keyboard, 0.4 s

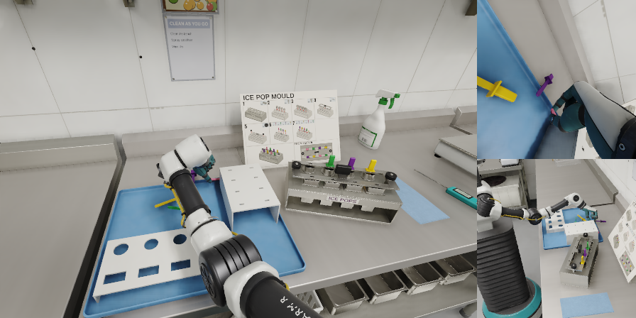R -95 503 644, 36 92 17, -40 -1 92, 0, tips 15 36 124, 16 57 125, 6 44 71, -10 40 63, -21 40 57. Base. Head -28 31. Camera 1447, 1 55 84, 100 -2 0

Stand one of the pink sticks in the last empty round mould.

> r10 w2 e2 thumb 0 1 0 index 0 -1 0 middle 0 1 -4 ring 0 1 -3 little 0 0 -2
